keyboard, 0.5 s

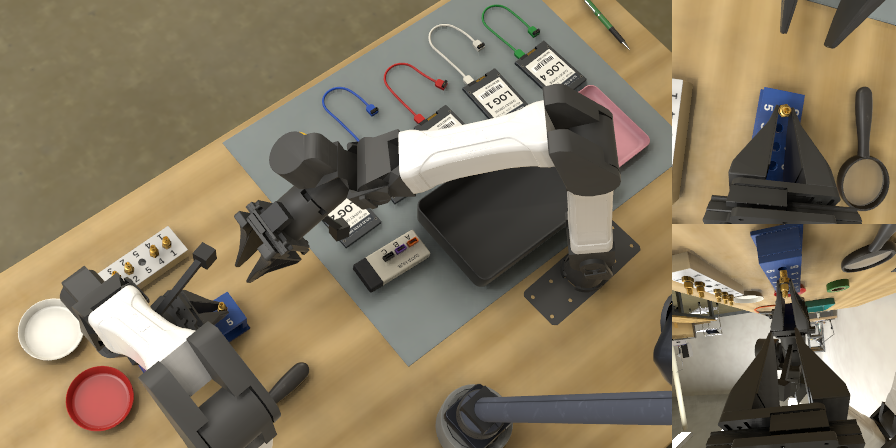R -38 1260 537, -71 52 -48, 59 5 -81, 24. L -79 1327 502, 49 81 32, 59 -4 -80, 13. Camera 1384, 6 90 43, 100 -6 0

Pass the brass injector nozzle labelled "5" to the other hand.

L> f7 w1 e1 x5
